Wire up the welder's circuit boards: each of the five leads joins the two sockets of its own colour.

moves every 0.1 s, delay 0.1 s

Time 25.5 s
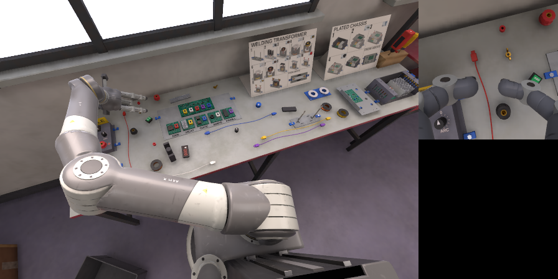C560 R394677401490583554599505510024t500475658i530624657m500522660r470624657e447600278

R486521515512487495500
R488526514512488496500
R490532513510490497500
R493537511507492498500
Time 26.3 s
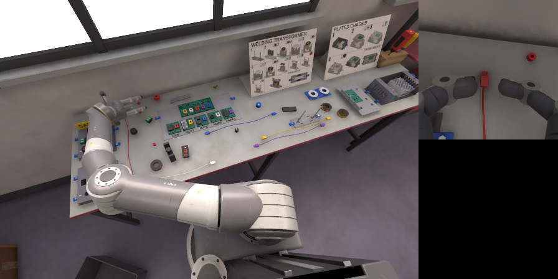C560 R385701411482571568594492534024t500475658i530624657m500522660r470624657e445622283

R497516498
hold
R497500495501500499500t500498500
Rt500497500
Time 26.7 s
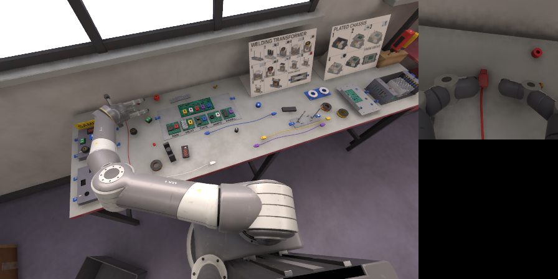C560 R385706411481571568594493534022t500478658i530624657m500522660r470624657e445624284

Rt500496500
hold
R495504497t500495500
R494509498501500498500
R493513498t500495501
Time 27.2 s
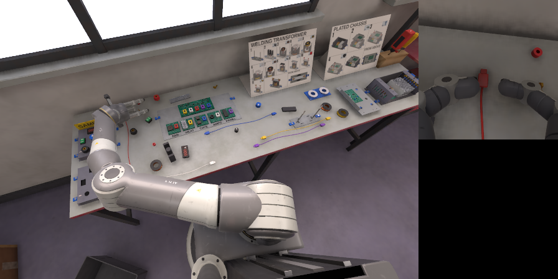C560 R385707412481571567594493534022t500477657i530624657m500522660r470624657e445625285

R493513497501501498500t500495501
R495510495
R496506494t500495501
R496504494r500499501
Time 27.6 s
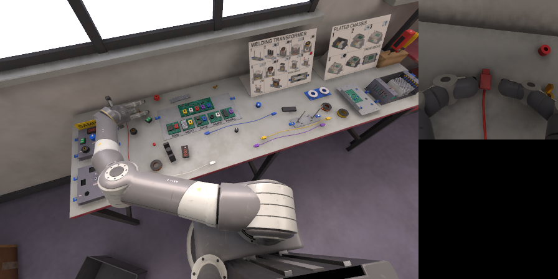C560 R384711412482572567594493533024t500476658i530624657m500522660r470625656e446628287

R496504494
hold
hold
R496505493t500504500m500496500r500499501
Rt500505500r500500501
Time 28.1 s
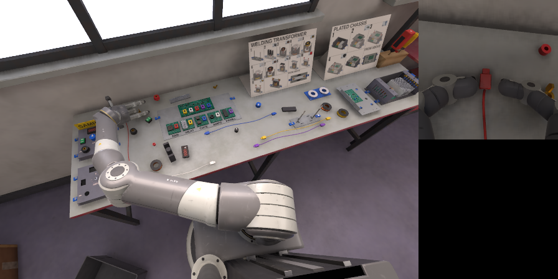C560 R384711412482572567594493533024t500475658i530624657m500522660r470625656e446629287

R497505493m500496501
R498504495t500503500m500496500
Rt500502500m500495500
Rt500502500m500495500
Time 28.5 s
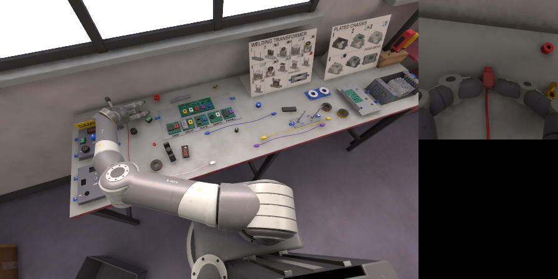C560 R384712412483572567594491533012t500482658i530624657m500517660r470627655e447630287

Rt500498500m500499500
Rt500500498i500498502m500495497r500497503
Rt500502498i500496504m500494497r500496504
Ri500495504r500495504
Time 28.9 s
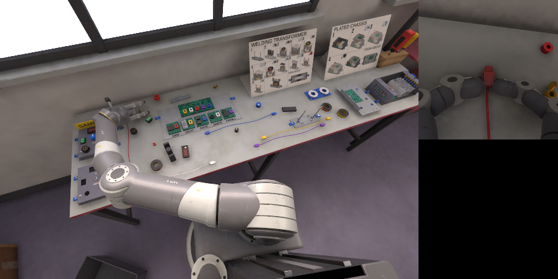C560 R384712412483572568594491533009t500483657i530624658m500515660r470626656e447630287

Ri500495504
R498498497i500496503m500494498r500495505
R498488497t500503498i500497503m500493497r500493506
R498474497
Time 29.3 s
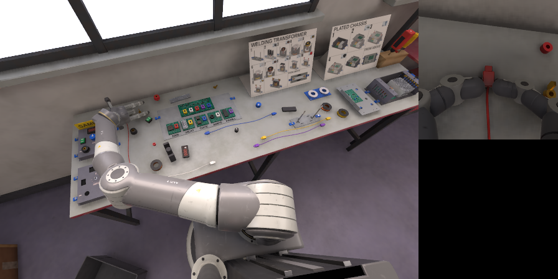C560 R385711411484572568594490533008t500484657i530618662m500515660r470624658e447629286

R498460496t500504498i500496503m500491496r500494505
R499452494t500505498i500500499m500490495r500494505e496472486
R499447492t500505497i500501499m500489494
R503447494500500500500t500506497i500498502m500489494r500497502
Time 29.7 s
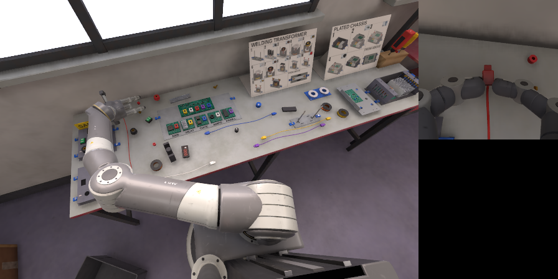C560 R384694410482571568594491534008t500484658i530615664m500515660r470616664e445617280

R504448493498498499500
R504448491497496498500t500507496i500497502m500487493r500499500
R504448489497495497500t500508496i500502499r500497502
R505449487497495497500t500508495m500486492r500497502
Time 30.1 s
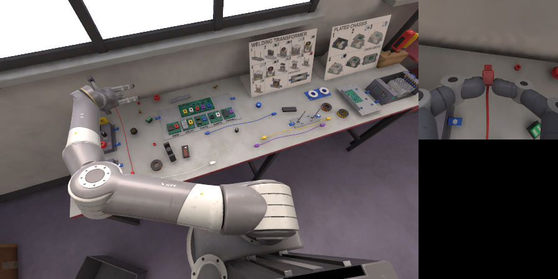C560 R385671406480573565592490538008t500484658i530612667m500514660r470613666e446599276

R505450485496495497500
R505450483496495497500t500509494i500502498m500484491r500497502
R506451482496495497500
R506452481496494497500t500510494i500501499m500483490r500497502
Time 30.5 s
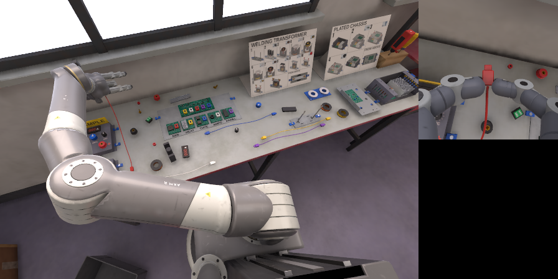C560 R387648399478577560588489546008t500484658i530613667m500514660r470610668e451582271

R506452479495494496500
R508453478495494496500t500511493i500503498m500482489r500497501
R508453477495493497500
R511455476495493496500t500512492m500480488r500498501
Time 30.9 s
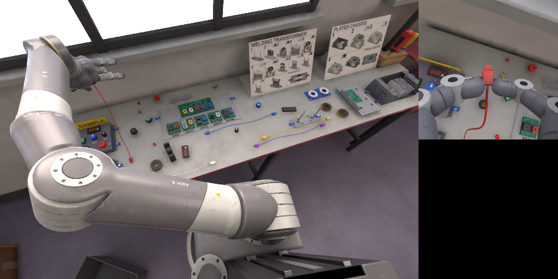C560 R390627389477582552582488556008t500484658i530612668m500514660r470606670e459567268

R514455477495494496500
R519458478495493496500t500513492i500499500m500479487r500498502
R527461481495493496500
R535467486495493496500t500514491i500499501m500478486r500497502
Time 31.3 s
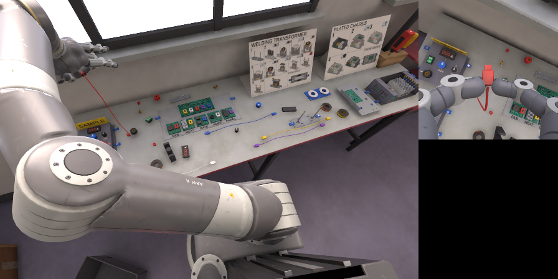C560 R398608379476586544575488565007t500484658i530612667m500514660r470605671e469553265

R543474493495493496500i500494504m500477486r500497501
R548482499495493496500e526477503
R551488504495493496500t500515490i500497502m500476484r500498501e524480506
R551493507494493496500t500516490i500498501r500498501e523481510
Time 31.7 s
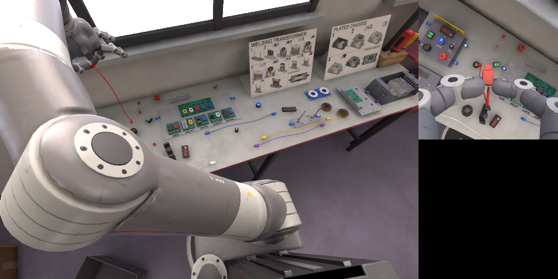C560 R417598376476590536567488574007t500484658i530607671m500514660r470601673e481542265

R552496510494493496500t500516489i500498501m500475483
R552498512495493496500t500517489i500497501r500497501
R551500512495493496500i500497502m500474482
R551501512496493496500t500518488i500495502m500473481r500498501
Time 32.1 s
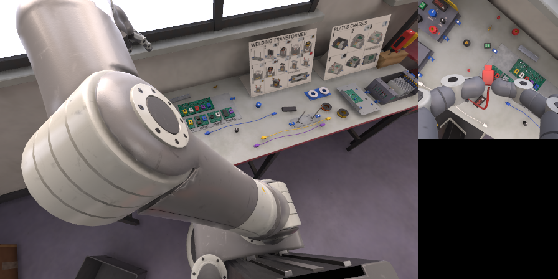C560 R440596380478594526557491582007t500484659i530604672m500514660r470598674e491534271

R551501512496494496500
R551501512495494496500i500496502m500472481r500498501
R551503511495494496500i500495502
R551504510496494497500e511497514
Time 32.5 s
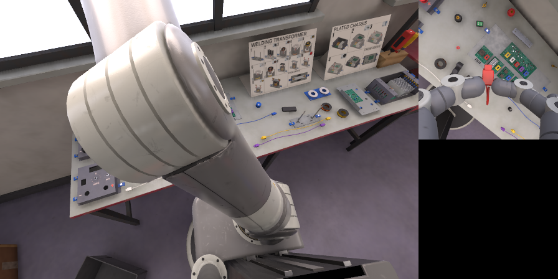C560 R463597386481597517548494588007t500484659i530599674m500514661r470597675e499531278

R551503509497494497500
R551503509497495497500
R551504508496495497500
R551504507496495497500
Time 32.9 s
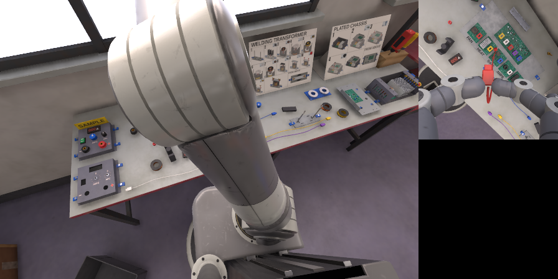C560 R486599389483598510540497592007t500484659i530595676m500514661r470596675e505529285

R551504506497495497500
R551505505498496497500
R551505504e507500512
R552505503499499499500e507500511
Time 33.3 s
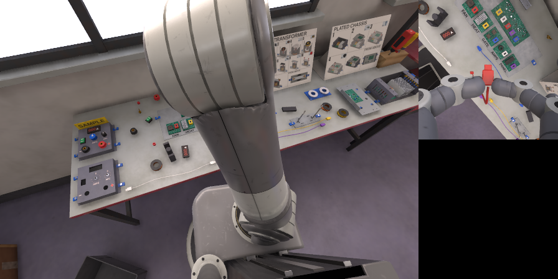C560 R509601392486599505533500594007t500484659i530595676m500514661r470596675e509529291

R551505502e509500512
R550505502
R548505501t500517488i500499501m500474482r500498501
R543504501t500514491i500496502m500479487r500495502
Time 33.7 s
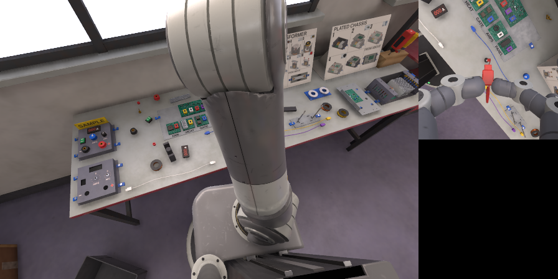C560 R532603393486599504533500595007t500484659i530595676m500514661r470596675e514529296

R536504501t500510493i500494503m500484490r500493503
R528503500t500509494i500497501m500486492r500497502
R521502499i500501500r500501500
R513501500i500503499
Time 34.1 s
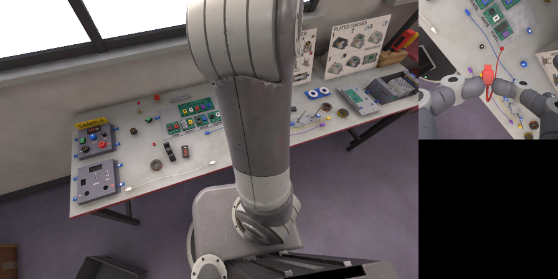C560 R547605393486599504533500594007t500484659i530591678m500514661r470591678e517529300

R505501500r500502499
hold
hold
R500499500
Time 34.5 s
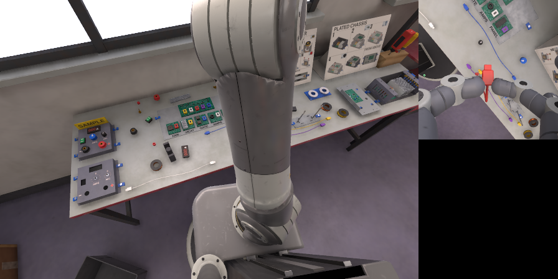C560 R549605393487599505533500595007t500484659i530593677m500514661r470593677e517529300

hold
hold
hold
hold
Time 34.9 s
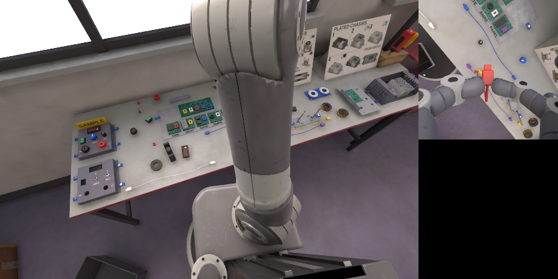C560 R549605393487599505533500594007t500484659i530593677m500514661r470593677e517529300

hold
hold
hold
hold
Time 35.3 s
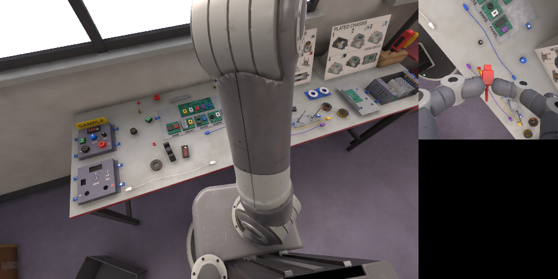C560 R549605393487599505533500594007t500484659i530593677m500514661r470593677e517529300

hold
hold
hold
hold
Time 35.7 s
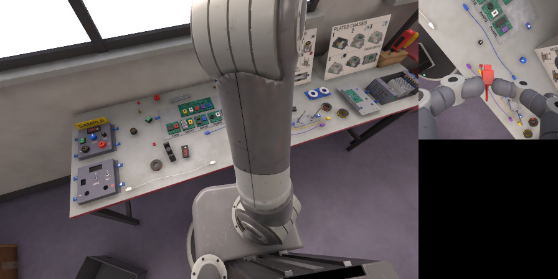C560 R549605393487599505533500594007t500484659i530593677m500514661r470593677e517529300

hold
hold
hold
hold
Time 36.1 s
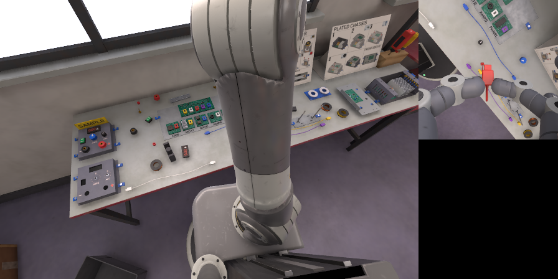C560 R549605393487599505533500594007t500484659i530593677m500514661r470593677e517529300

hold
hold
hold
hold
